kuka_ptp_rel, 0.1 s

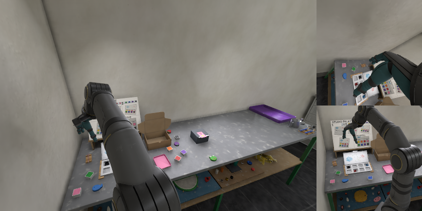R joints -4 -4 -28 83 14 68 -27, 446 -131 458, 0 0 -100, 100 0 0, 81, tips 13 -10 103, 18 89 104, 3 90 105. Torso joints 589. Base. Head -58 24. Camera -12 80 775, 48 -77 -41, -85 -53 0

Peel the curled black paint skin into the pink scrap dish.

SET_base({forward 1.6, left 0.0, turn_left -0.46})
